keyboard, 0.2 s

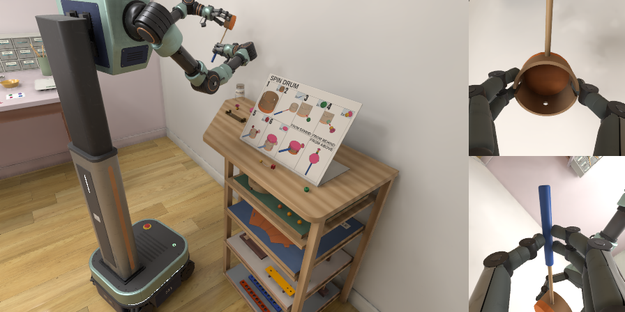R -79 310 1592, -66 16 73, -64 -62 -45, 6, tips 0 -10 145, 12 12 146, -12 13 146. L -27 171 1690, 93 29 -22, 3 55 84, 65, tips 0 41 145, 12 -40 147, -12 -41 147. Base. Camera 1544, 2 52 86, 100 -3 0

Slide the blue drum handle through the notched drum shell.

R> x6 L> r1 w1 x15
